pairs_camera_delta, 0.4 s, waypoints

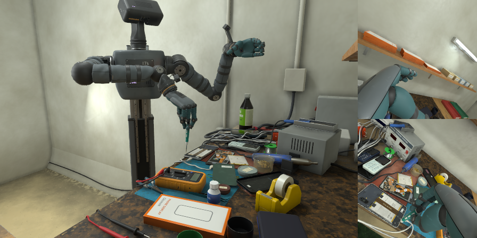R 32 25 867, 6 97 25, 85 8 -52, 2, tips 15 37 124, 25 55 126, 6 53 125, -10 42 59, -21 41 54. L 249 -271 885, -39 44 -81, -86 13 49, 96, tips 15 12 123, 21 -106 124, 4 -106 125, -13 -107 122, -28 -104 102. Camera 342, -1 -98 -22

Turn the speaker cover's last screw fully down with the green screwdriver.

R: position x=+4 y=-1 z=+3 rotation rx=+0.1 ry=-34.4 rz=-7.8 grip=-2 thumb thumb_x=+1 thumb_y=+7 thumb_z=-2 index index_x=-1 index_y=-4 index_z=-1 middle middle_x=+1 middle_y=-2 middle_z=-1 ring ring_x=-1 ring_y=-1 ring_z=+0 little little_x=+0 little_y=+0 little_z=+0 | L: position x=+0 y=+0 z=+0 rotation rx=-0.1 ry=-0.1 rz=+0.0
